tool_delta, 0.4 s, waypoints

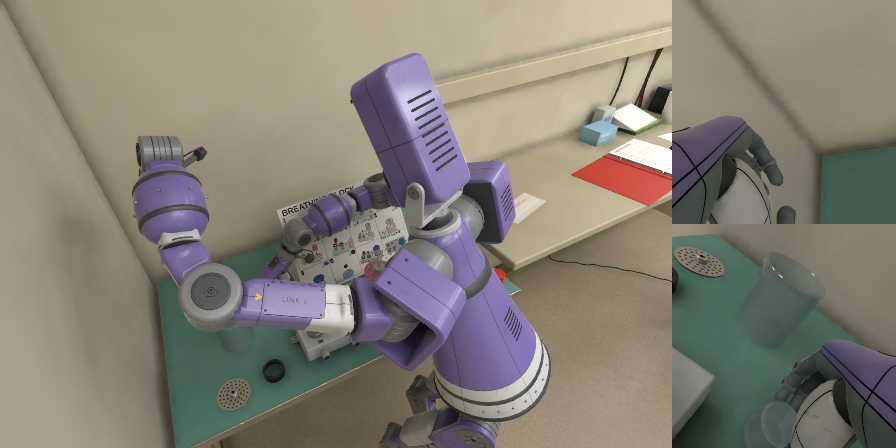R -241 874 789, 1 100 0, -90 1 -44, 45, tips 15 17 125, 24 78 125, 6 77 125, -10 40 66. L -420 487 691, 0 100 0, 82 0 -57, 12, tips 17 -28 106, 17 -66 108, 6 -43 74, -10 -41 66. Base. Camera 910, -4 61 79, 100 7 0

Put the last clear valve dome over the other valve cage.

R500500500500500500478t500505500i500494500m500492500r500500499 L500500500t500501500i500501500m500500500r500500499 B500500500
